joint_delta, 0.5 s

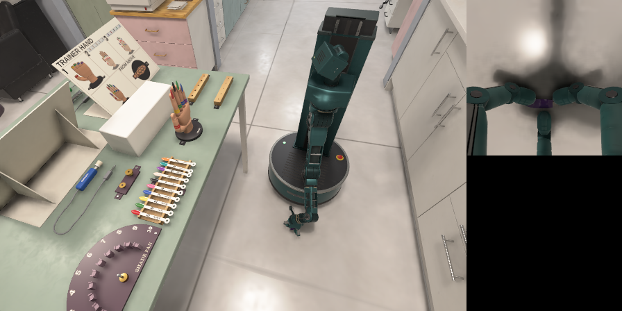R joints -19 15 47 -40 -76 -63, 410 41 -2, 0 0 -100, -12 99 0, 26, tips 0 -21 137, 18 11 137, -19 11 136. Torso joints 67. Base. Camera 1053 9 1556, -54 -30 -79, -41 91 -7

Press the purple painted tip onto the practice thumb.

R500504489499506506491t500505500i496498500m504498500 B500500500
